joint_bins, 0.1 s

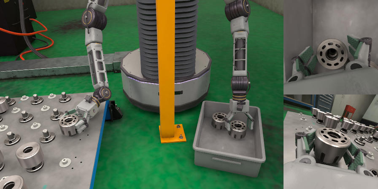R joints 17 26 -51 40 -76 -55 -34, 593 -491 236, 83 -55 -13, -55 -83 0, 87. L joints 14 23 -43 47 28 -29 19, 503 323 74, 34 -1 -94, -4 -100 -1, 98. Torso joints 18. Camera 1443 -143 901, -85 -2 -53, 2 100 -7

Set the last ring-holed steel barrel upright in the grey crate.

125 132 130 137 131 128 122 176 123 134 130 145 124 120 134 224 128
